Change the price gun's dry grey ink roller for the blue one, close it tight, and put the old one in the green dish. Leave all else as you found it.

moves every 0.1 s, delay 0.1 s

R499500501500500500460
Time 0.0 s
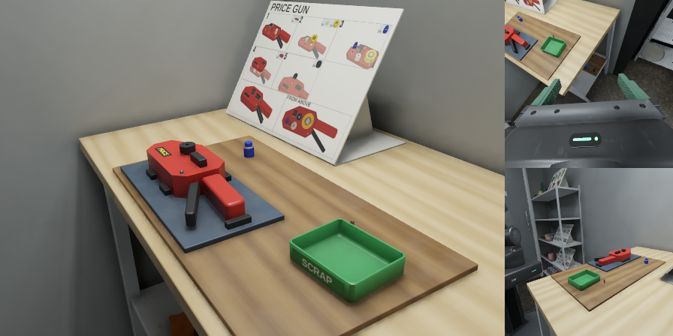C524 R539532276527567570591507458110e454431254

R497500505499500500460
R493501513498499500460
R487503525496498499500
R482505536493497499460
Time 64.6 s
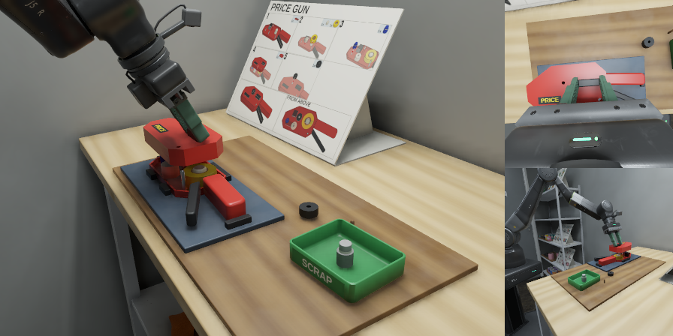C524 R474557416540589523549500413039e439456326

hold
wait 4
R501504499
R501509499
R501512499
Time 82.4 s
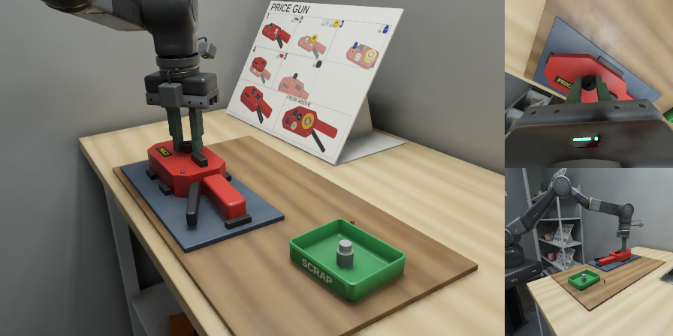C524 R468568427500600500593500463026e446475344

R500499499500553500500
R500499499500556500500
R500499499500556500500
R500499499500556500500
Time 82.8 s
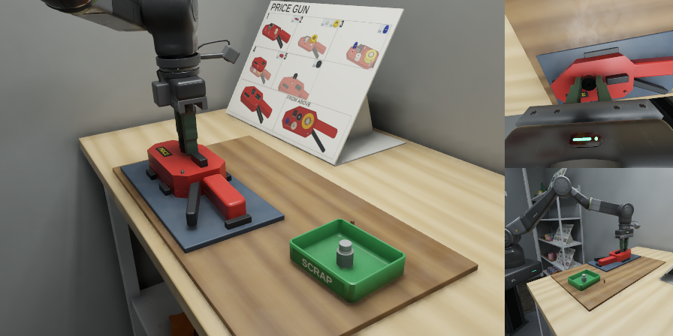C524 R468568427500600500533500406026e446475344

R500499499501556500500
R500499499501556500500
R500499499500556501500
R500499499501557501500
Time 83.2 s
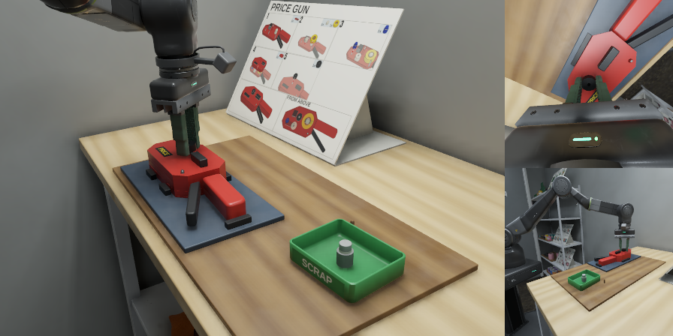C524 R468568427500600500452500412026e446475343

R500499499501557500500
R500499499500556500500
R500499499500556500500
R500499499500556500500
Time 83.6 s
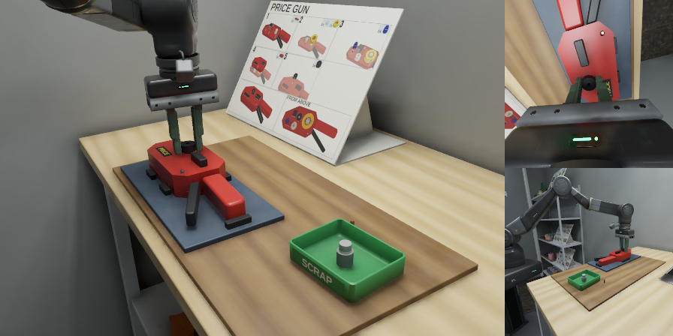C524 R468568427500600500403500476026e446475344

R500499499500556500500
R500499499501556500500
R500499499501556500500
R501499499500557501500
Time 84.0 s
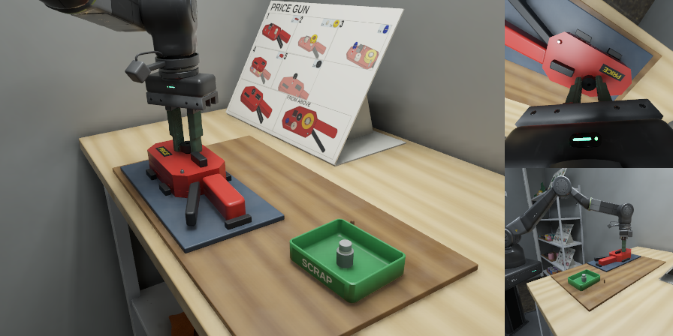C524 R468568427500600500417500556026e446475344

R501499499500557501500
R501499499501556500500
R501499498501556500500
R501499498501556501500
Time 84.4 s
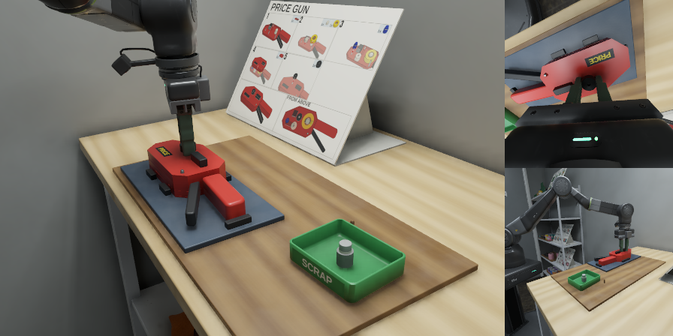C524 R468569427500600500486500599026e446475344

R500499498500556501500
R500499499500556500500
R500499499500557500500
R500499499500557501500
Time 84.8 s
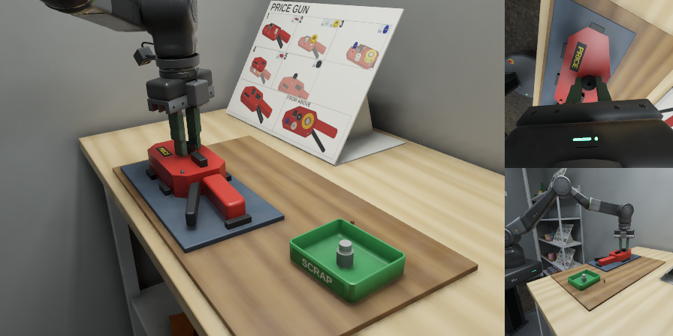C524 R468569427500600500564500577025e446475344

R500499499500553500511
R500499499500539500500
R500499499501520500500
R500499498501498500500
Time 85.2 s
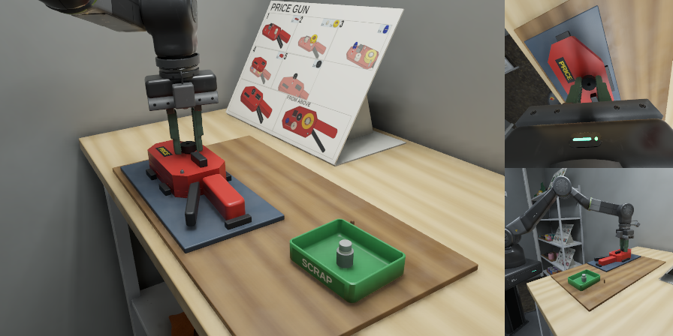C524 R468569427500600500598500521031e446475344

R500499498500479500500
R500499499500462500500
R500499499500450500500
R500499498500444500500
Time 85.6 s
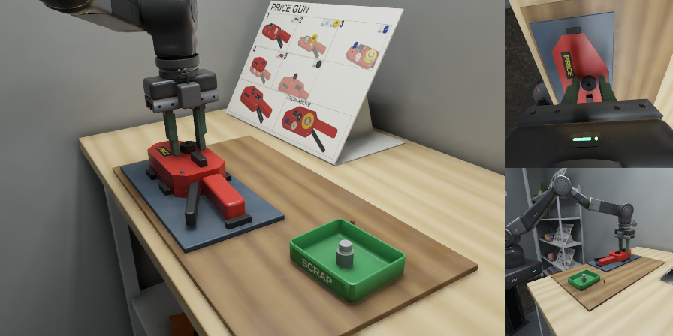C524 R468569427500600501583499556036e446475343

R500499498500444500500
R501499499500444500500
R501499499500444500500
R500499498500444500500
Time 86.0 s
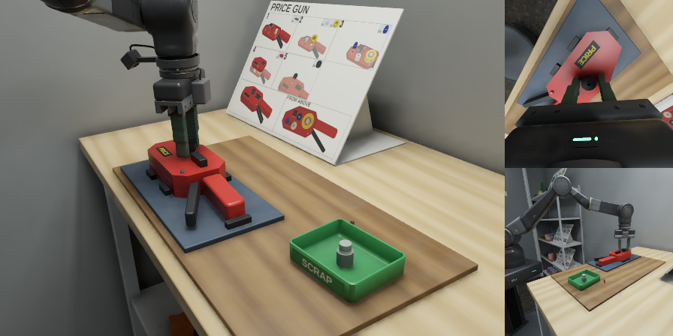C524 R468569427500600501514500599036e446475343

R500499498500444499500
R500499499500443499500
R500499499500443500500
R500499499500444500500
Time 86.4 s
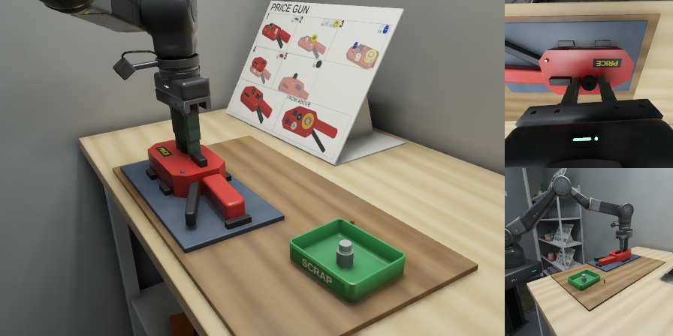C524 R468569427500600500436500577036e446475343

R500498499500444500500
R500499498500444500500
R500499498500444500500
R501499499500444499500
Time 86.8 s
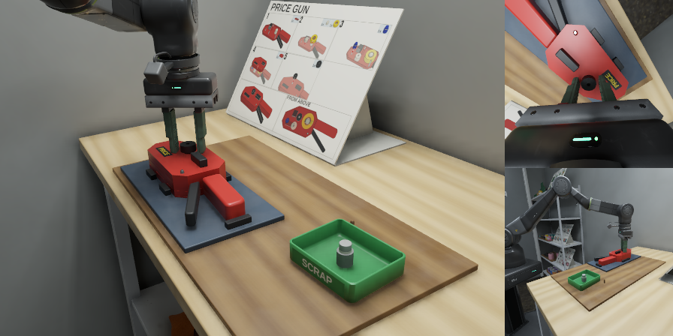C524 R468569427500600500400500504036e446475344

R500499499500444499500
R500499499500444500500
R500499499500444500500
R501499499501444500500
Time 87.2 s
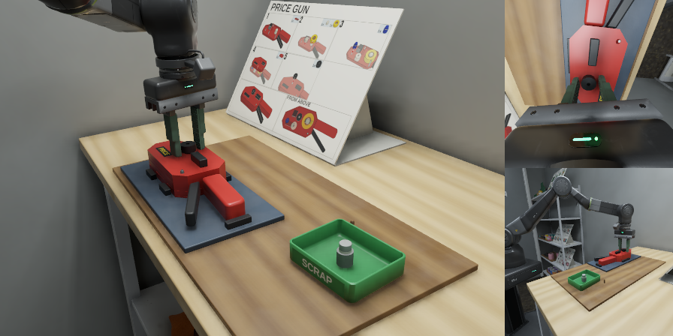C524 R468569427500600500430500429036e446475344

R500499498501444500500
R500498498500444500500
R500499499500444499500
R500499499500444499500
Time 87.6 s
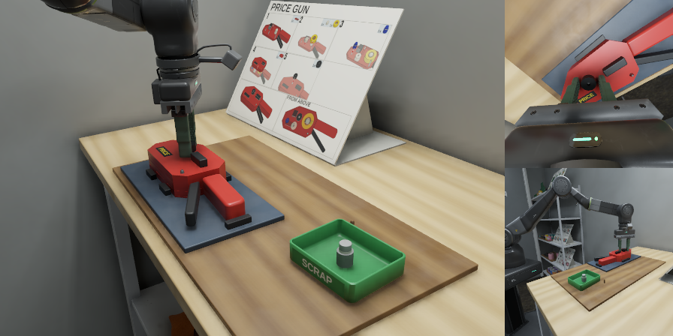C524 R468569427500600500506500400036e446475343

R500499498500443500500
R500499498500443500500
R501499499500446500464
R500498499500456500500
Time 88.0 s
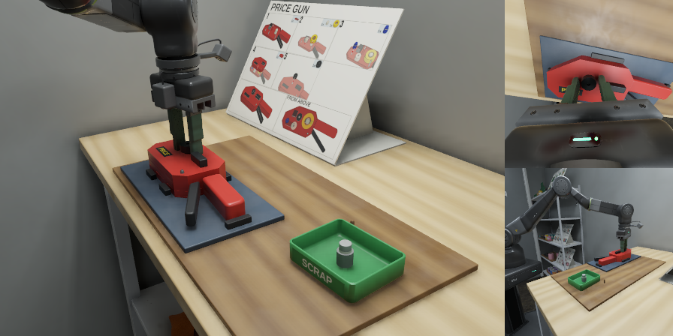C524 R468569427500600500578500437036e446475344

R500499499501468500500
R500499499501482500500
hold
hold
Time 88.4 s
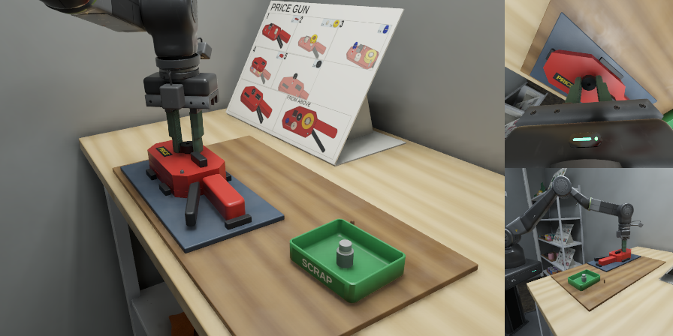C524 R468569427500600500596500473026e446475343

hold
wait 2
R500499499500518500500
R500499499500536500500
R500499499500547500500
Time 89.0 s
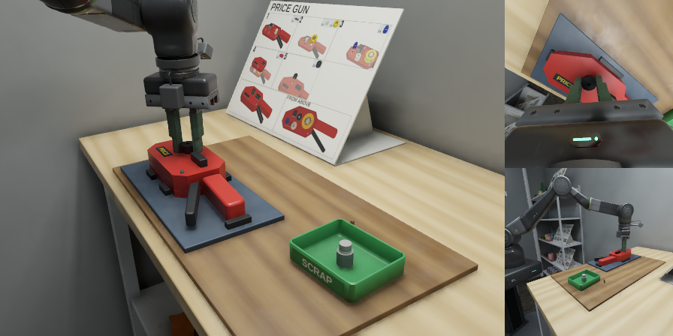C524 R468569427500600500593500463026e446475344

R500499499500553501500
R500499499500556501500
R500499498500556500500
R500499499501556500500
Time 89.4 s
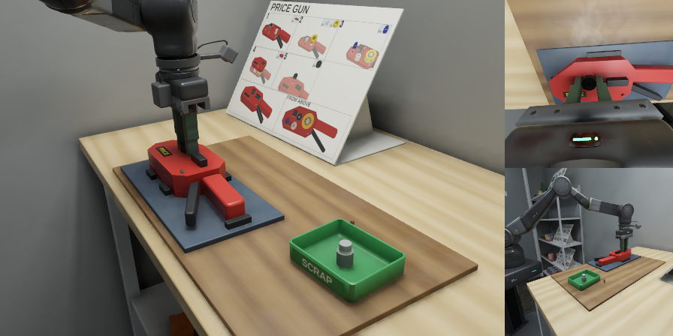C524 R468569427500600500543500409026e446475344

R500499499501556500500
R500499499500556501500
R500499499501556501500
R501499499501557500500
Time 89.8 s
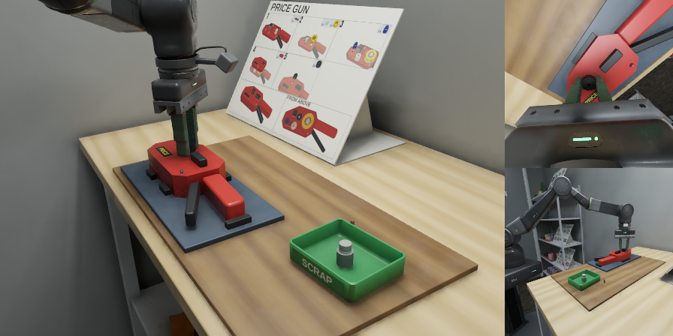C524 R468569427500600500462500408026e446476344

R501499498500557500500
R500499498500556500500
R500499498500556500500
R500499499500556500500
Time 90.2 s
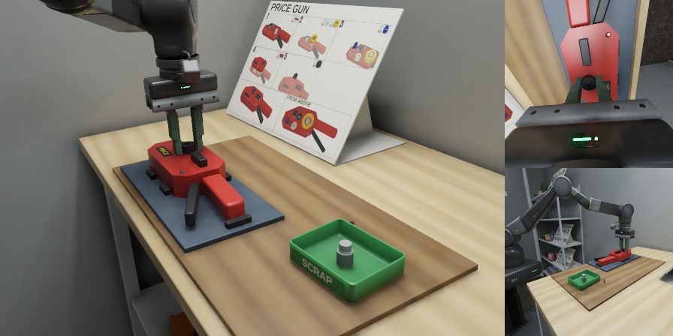C524 R468569427500600500406500467026e446475344

R500499499500556500500
R500499499501556500500
R500499499501556500500
R500499499500556501500
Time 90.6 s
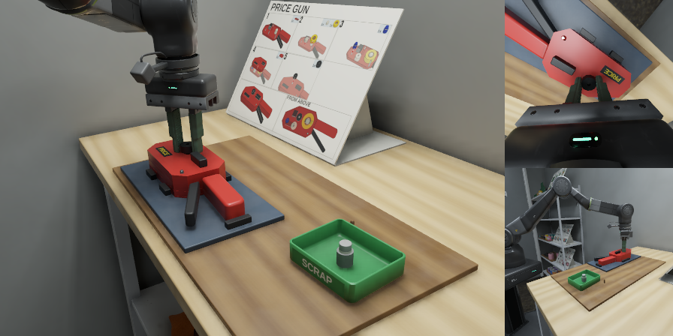C524 R468569427500600500407500538026e446475344

R500499499500557501500
R500499499501557500500
R500499499501556500500
R500499499501556501500
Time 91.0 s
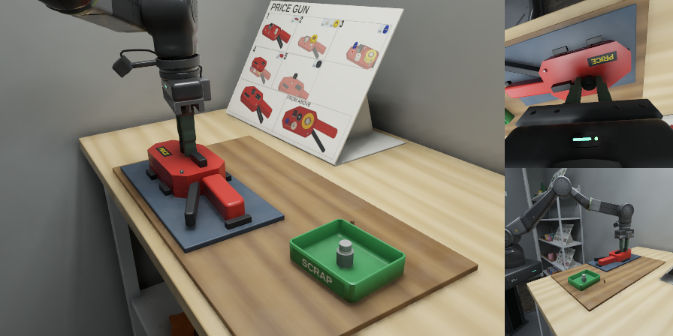C524 R468569427500600500466500594026e446475344

R500499499501556501500
R500499499501556500500
R500499499501556500500
R500499499501557500500
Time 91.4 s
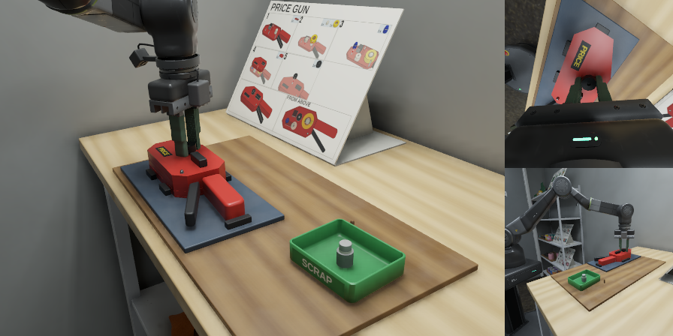C524 R468569427500600500556500583026e446475344

R500499499500554500510
R500499499501539500500
R500499499501520500500
R501499498500498500500
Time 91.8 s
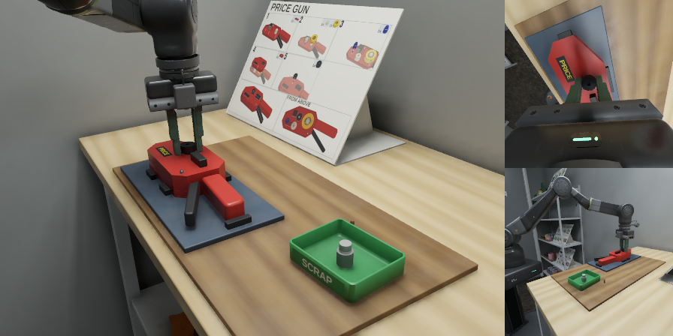C524 R468569427500600500597500524034e446475344

R501499498500479500500
R500499499500461500500
R500499499500449500500
R500499499500445500500
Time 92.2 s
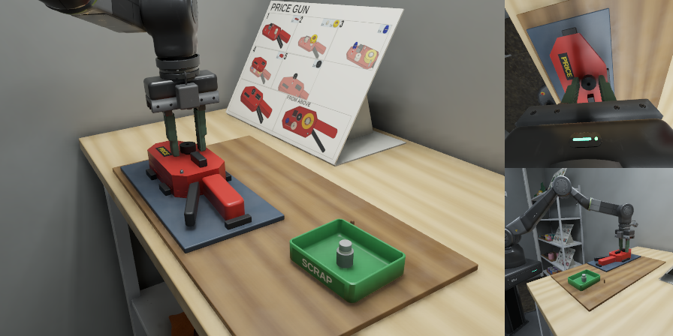C524 R468569427500600500588500548036e446475344

R500499498500444500500
R500499498500444500500
R500499499500444500500
R501499499500443500500
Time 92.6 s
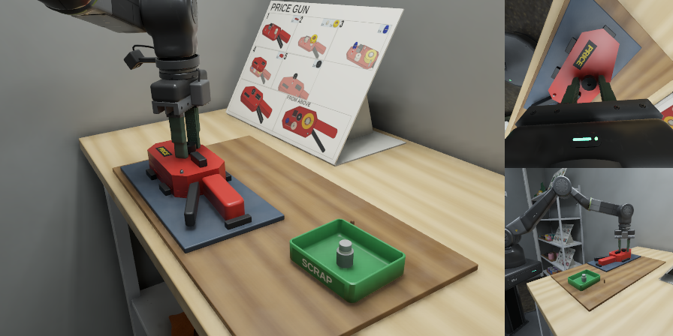C524 R468569427500600500534500594036e446475344

R501499499500443500500
R500499499500444500500
R500499499501444500500
R500499498501444500500
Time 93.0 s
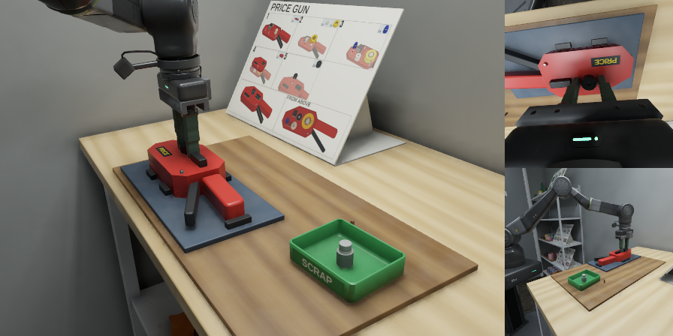C524 R468569427500600500453500588036e446476344

R500498498500446500464
R500499499500455499500
R500499499500467499500
R500499498500483500500
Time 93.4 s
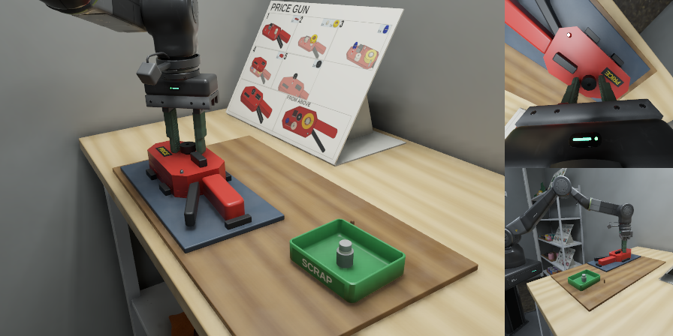C524 R468569427500600501402500521036e446475344

R500499498500494500500
R501499499500499500500
hold
hold
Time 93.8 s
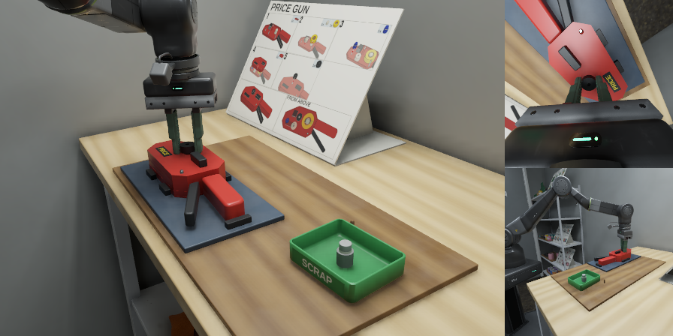C524 R468569427500600500400500505026e446475344

R500499498
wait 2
R500499498500516500500
R500499498500532500500
R500499499500544500500
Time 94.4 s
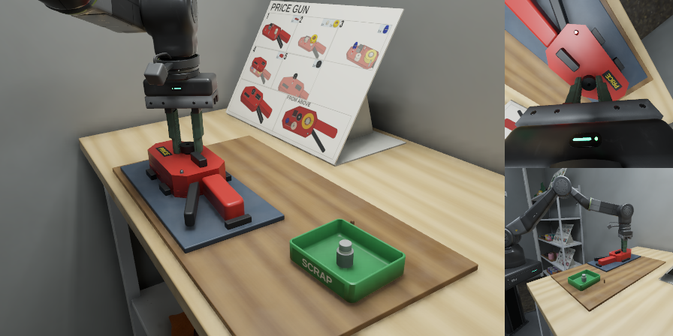C524 R468569427500600500402500521026e446475344

R500499499500552501500
R500499499500555501500
R500499499500556500500
R500499499501556500500
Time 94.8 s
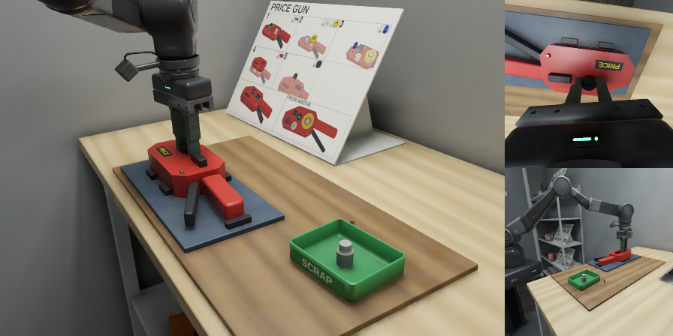C524 R468569427500600500443500582026e446476344

R500499499501556500500
R500499499501556500500
R500499499501556500500
R500499499501556500500
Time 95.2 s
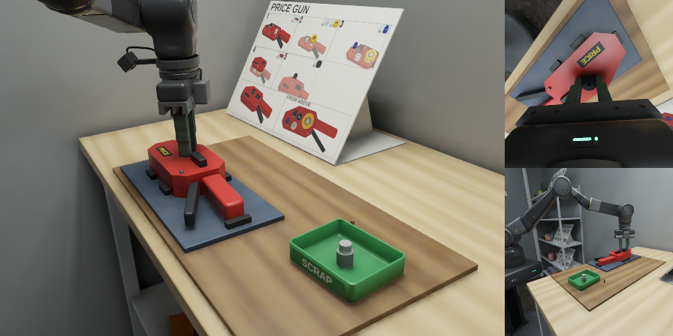C524 R468569427500600500523500597026e446476344

R500499499501556501500
R500499499501556500500
R500499499500554500500
R500499498500541500500
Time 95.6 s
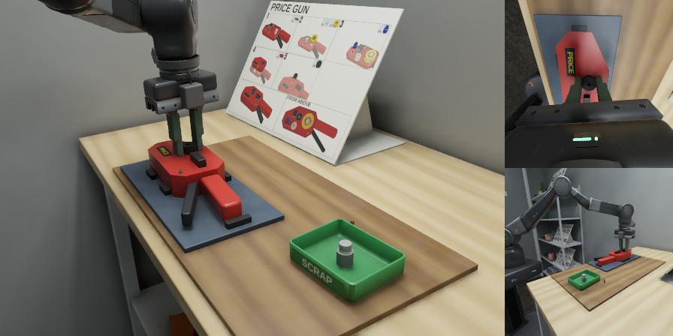C524 R468569427500600500587500550026e446475344

R500499498500527500500
R500499498500514500500
hold
hold
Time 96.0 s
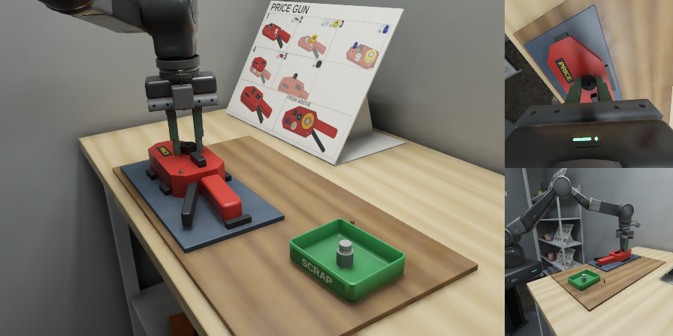C524 R468569427500600500598500520027e446475344

R500499499500506500500
R500499499500510500500
R500499499501508500500
hold
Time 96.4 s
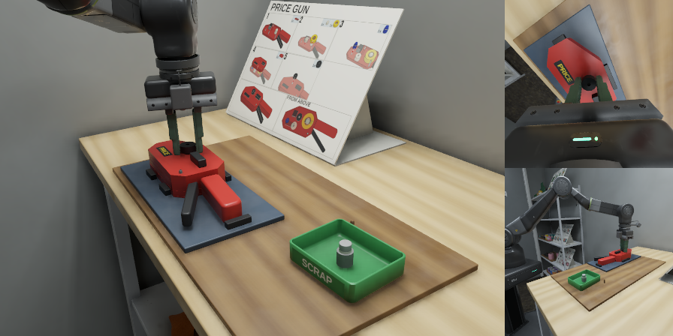C524 R468569427500600500599500513027e446476344

hold
R500499498500501500510
hold
hold
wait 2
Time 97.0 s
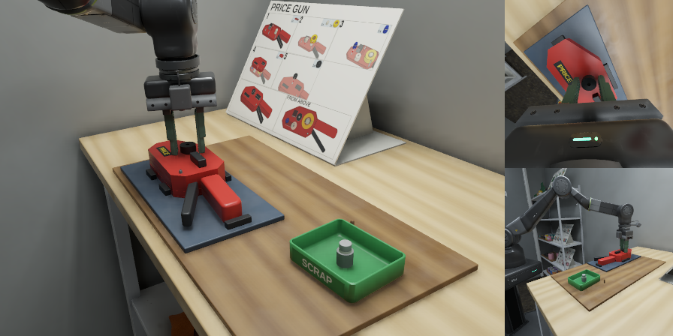C524 R468569427500600501599500510037e446475344

hold
R501497499
R501490499
R500481498
R500471497501500500500
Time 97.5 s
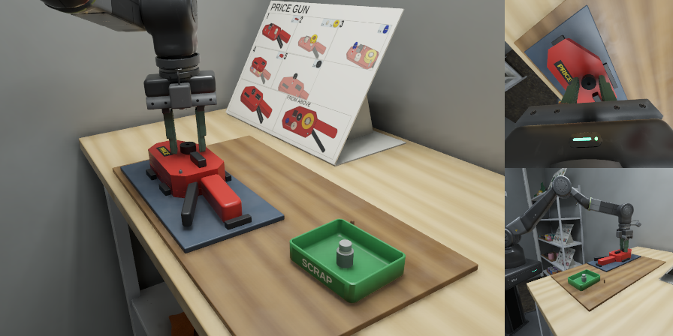C524 R468568427500600501600500510037e446475343

R500466496503499500500
R500469494507498499500
R499478491510497498500
R498484489513495498500
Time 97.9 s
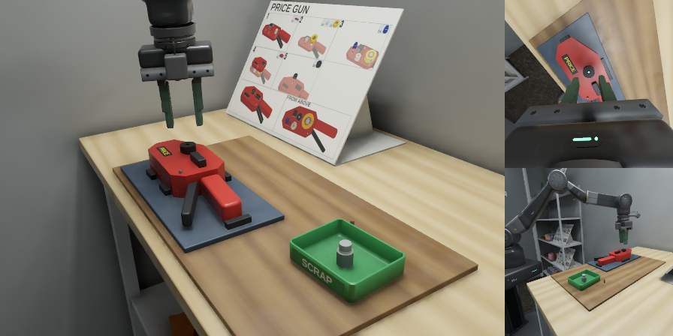C524 R468557427500600504599499511037e446467337

R499487487515494497500
R499488487515494497500
R498489487514495497500
R499491490511496497500
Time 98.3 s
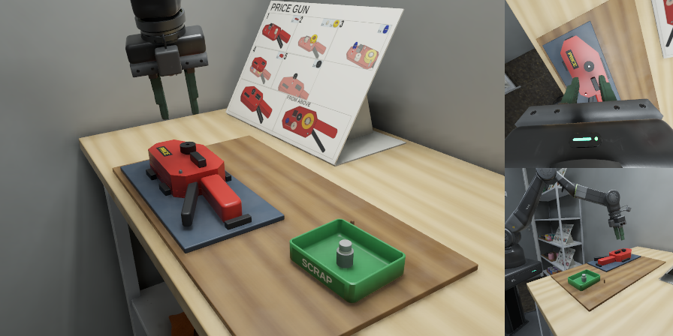C524 R467550421504596526598491518037e444455324

R499494493507497498500
R500497496504499499500
hold
R500498499500500500500
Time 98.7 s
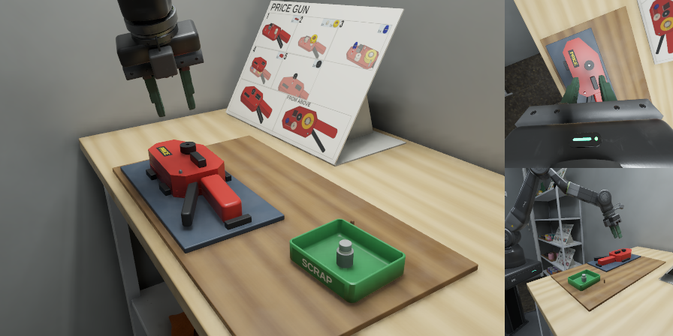C524 R467547419506593537597486520037e444449317

hold
hold
hold
hold
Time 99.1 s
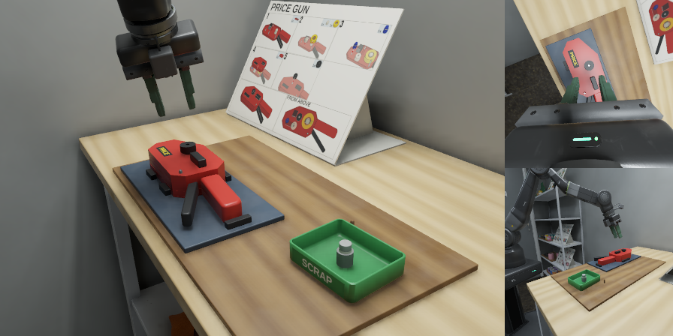C524 R467547419506593537597486520037e444449317

hold
hold
hold
hold
